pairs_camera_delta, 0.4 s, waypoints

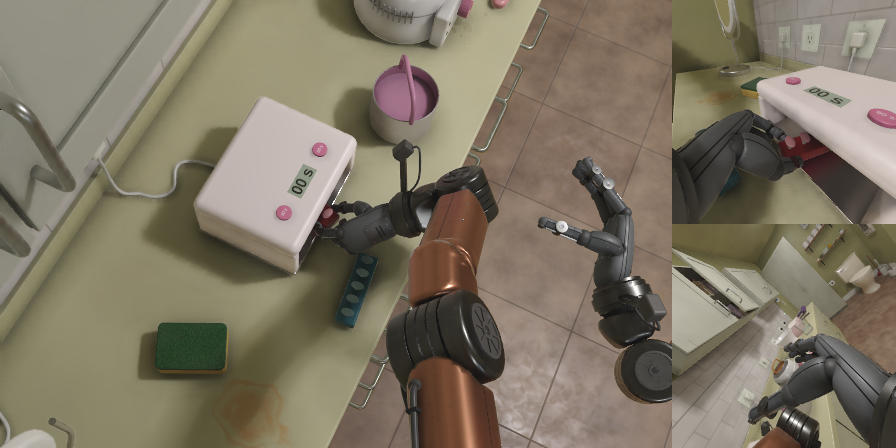R 267 -34 895, -77 -64 5, 60 -69 41, 81, tips 13 -10 103, 18 89 104, 3 90 105, -11 90 102. L -11 -10 1140, -58 -21 79, 67 -68 31, 13, tips 12 -23 104, 13 -58 105, 5 -38 53, -8 -36 47. Camera 1934, 5 -38 -92

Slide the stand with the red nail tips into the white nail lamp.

R: position x=+0 y=+0 z=+0 | L: position x=-19 y=+1 z=+11 rotation rx=+0.1 ry=+0.0 rz=+0.1 grip=-13 thumb thumb_x=+7 thumb_y=-36 thumb_z=-19 index index_x=+6 index_y=+37 index_z=-19 middle middle_x=+0 middle_y=+0 middle_z=+1 ring ring_x=+0 ring_y=+1 ring_z=+1
